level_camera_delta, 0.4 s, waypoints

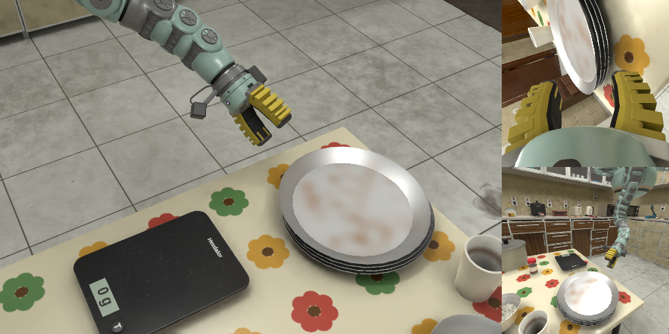R 41 623 743, 67 53 -52, -41 85 33, 53. Camera 726, 1 70 72, 100 -1 0

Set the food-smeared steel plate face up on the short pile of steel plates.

done
